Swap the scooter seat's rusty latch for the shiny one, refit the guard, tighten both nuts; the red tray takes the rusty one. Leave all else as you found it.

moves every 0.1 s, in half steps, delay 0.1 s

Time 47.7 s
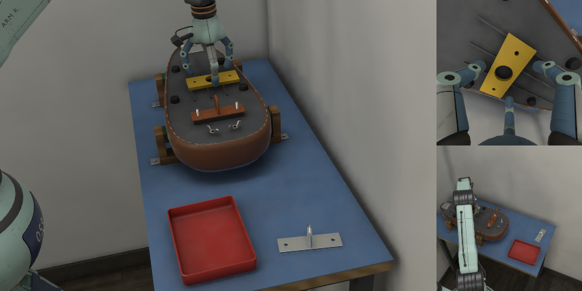C535 R480658556500600500480500598091t500446647i546527647m454527646e427555500

R500472500t500511500i490494500m510493500
R499458494t500511500i490494500m511494500
R503450468t500512500i490494500m511494500
R507454439t500513500i490494500m510494500
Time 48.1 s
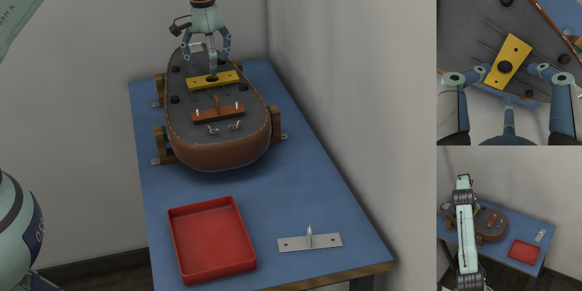C535 R480649553500600500480500598066t500459647i535521647m465520646e425550496

R510470416t500513500i490494500m510494500
R510488403t500503499i498498499m502499499
R511496396t500506498i493496498m507496498
R511498396t500502500i499499500m501499500
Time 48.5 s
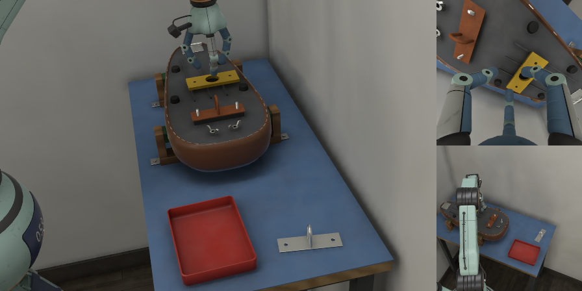C535 R482645533500600500480500598046t500470646i527516646m473516646e423540484

R511498396t500506499i495497499m505497499
R511500400t500507498i492496498m507496498
R509518421t500501500i499500500m500500501
R506536446t500502500i497498500m502499500
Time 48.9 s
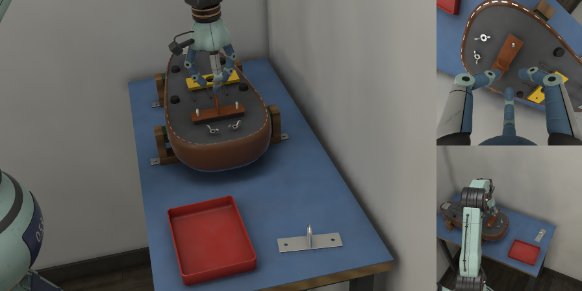C535 R484645514500600500480499598033t500476645i521512645m479512644e422535476

R503540472t500496502i502501502m498501502
R503532492t500497501
R500518500i502501501
hold
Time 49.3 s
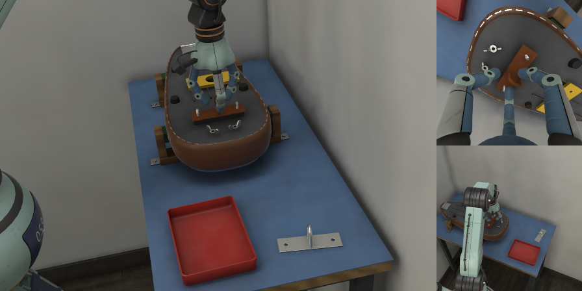C535 R485653509500600500480500598038t500473646i523513647m477513647e425537474

hold
Rt500505500i496497500m505498500
hold
Rt500505500i496497500m505497500
Rt500505500i495498500m505497500
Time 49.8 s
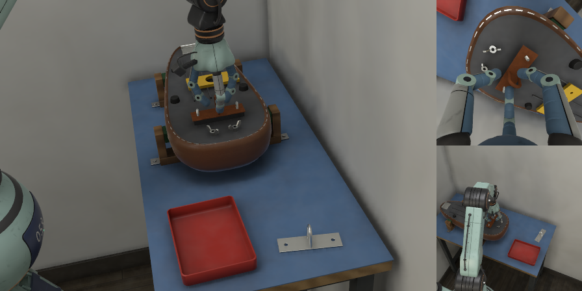C535 R485653509500600500480500598030t500477647i520511647m480512647e425537475

Rt500505500i495498500m504497500
Rt500505500i495498500m505497500
Rt500505500i495497500m505497500
Rt500505500i495497500m505497500
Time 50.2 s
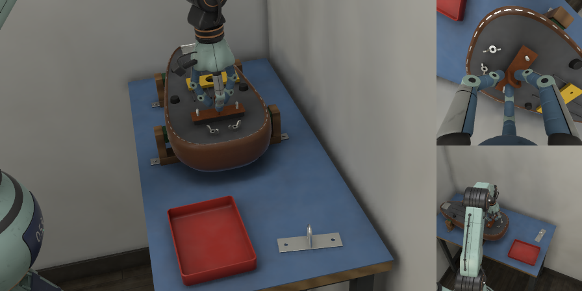C535 R485653509500600500480500598018t500483647i515509647m485508647e425537475

Rt500505500i495497500m505497500
Rt500505500i495497500m505497500
Rt500505500i495497500m505497500
Rt500505500i495497500m505497500
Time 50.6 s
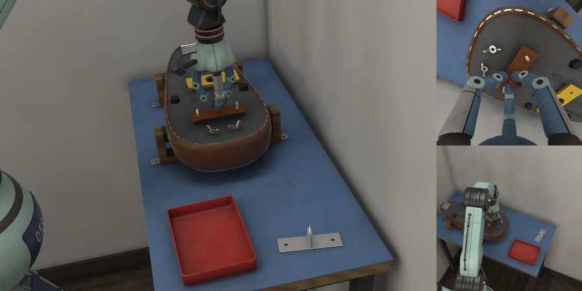C535 R485653509500600500480500598005t500489647i509506647m491505647e425537475

Rt500502499i497498498m503498498
R500502500t500504497i493496495m507496495
Rt500507495i489493492m511493492
Rt500508495i488493492m512493492
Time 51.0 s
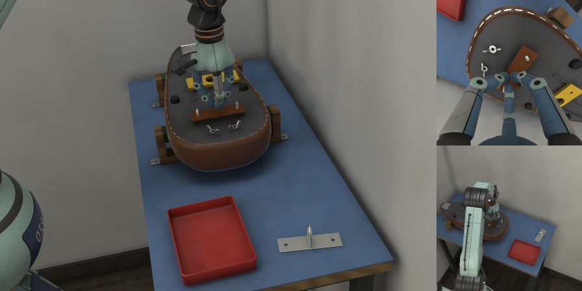C535 R485653509500600500480500598003t500490647i508505647m492504647e425537475

Ri489494493m511494493
hold
hold
R500484500
R500468500
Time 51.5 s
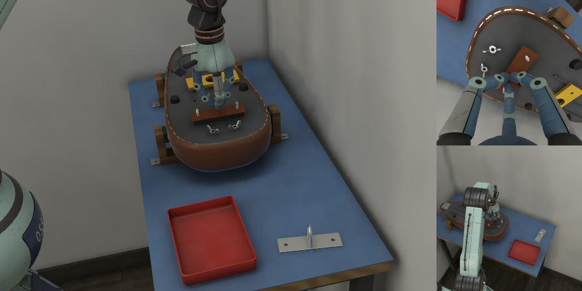C535 R485653509500600500480500598001t500491646i508504646m493504646e425537475

R498460492500506500500
R497462479500514500500
R493476446500532500500
R490494416500552500500
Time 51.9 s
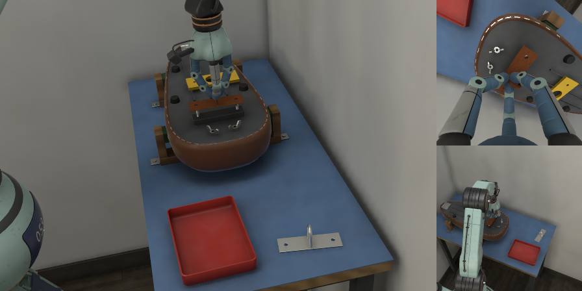C535 R484645505500600500488500599001t500491646i508504646m493504646e422533472

R487502400500562500500
R485504392500566500500
R484504395500566500500
R485504392500568500500
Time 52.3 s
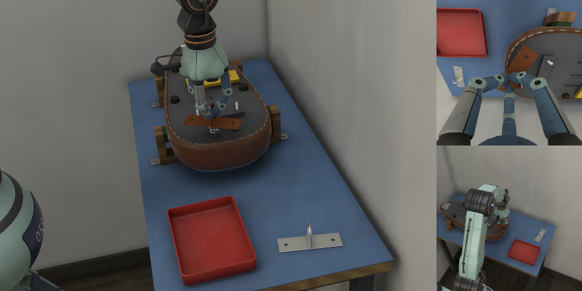C535 R481646481500600500540499592001t500491646i508504646m493504646e417527461

R486504394498568501500
R486504394498568501500
R487506396500564500500
R485512397500564500500
